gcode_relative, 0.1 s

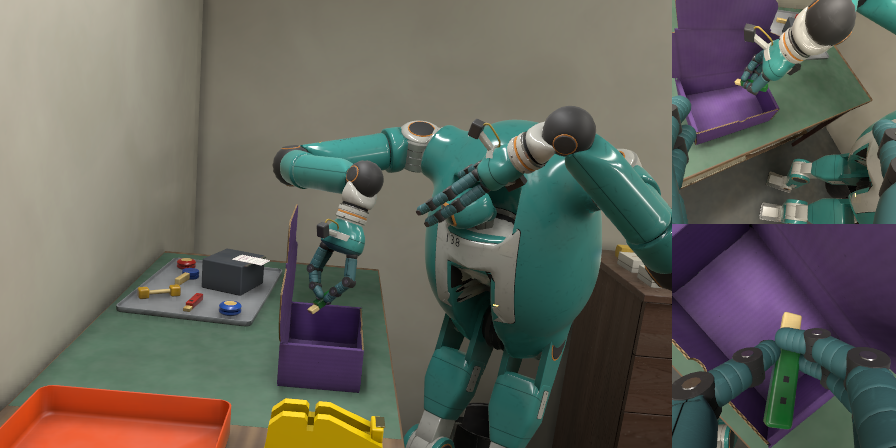R 484 -116 127, 33 -5 -94, 6 -100 7, 3, tips 0 -11 145, 12 2 142, -12 16 147. L 450 107 363, -8 -84 -54, -92 -15 36, 126, tips 0 75 145, 12 -74 147, -12 -74 147. Base. Camera 1415 684 548, -74 -63 -22, -66 75 8

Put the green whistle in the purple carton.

T1 G91 G1 X5.3 Y-1.0 Z-21.3 A-0.5 B0.0 C0.2 S0.2
T1 M100 (thumb) 0.0 -1.6 0.6
T1 M100 (middle) 0.0 1.7 0.8
